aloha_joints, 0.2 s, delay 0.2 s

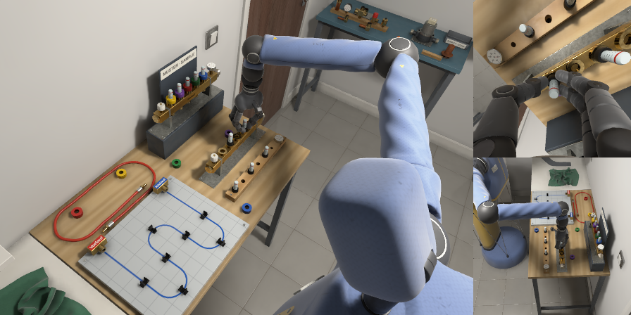R joints 110 55 -119 93 -77 10 57, 779 -494 131, -1 0 -100, 34 94 -1, 13, tips 0 -18 176, 15 15 178, -15 19 178. Torso joints 736. Camera 85 301 1118, 45 -49 -75, -67 -74 9
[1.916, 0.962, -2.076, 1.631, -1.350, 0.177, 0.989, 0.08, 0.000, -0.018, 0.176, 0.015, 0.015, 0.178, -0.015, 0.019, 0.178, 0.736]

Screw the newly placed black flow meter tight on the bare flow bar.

[1.869, 0.973, -2.001, 1.623, -1.388, 0.152, 1.762, 0.00, 0.000, -0.002, 0.168, 0.015, 0.001, 0.172, -0.015, 0.002, 0.171, 0.735]
